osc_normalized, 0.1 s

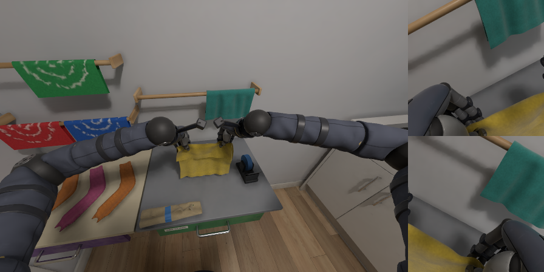R 560 -72 1022, 5 24 -97, 99 14 9, 1, tips 16 40 123, 21 57 126, 4 56 125, -12 57 120, -27 52 109. L 540 67 1022, 12 -21 -97, -99 -14 -9, 1, tips 16 -40 123, 22 -57 126, 4 -56 124, -12 -57 121, -28 -54 109. Base. Head 0 39. Camera 136 0 1407, 78 0 -63, 0 -100 0

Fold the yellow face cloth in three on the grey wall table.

[0.000, 0.000, 0.000, 0.000, 0.000, 0.000, 1.00, 0.000, 0.000, 0.000, 0.000, 0.000, 0.000, 0.000, 0.000, 0.000, 0.000, 0.000, 0.000, 0.000, 0.000, 0.000, 0.000, 0.000, 0.000, 0.000, 0.000, 0.000, 1.00, 0.000, 0.000, 0.000, 0.000, 0.000, 0.000, 0.000, 0.000, 0.000, 0.000, 0.000, 0.000, 0.000, 0.000, 0.000, 0.000, 0.000, 0.000, 0.000, 0.000]
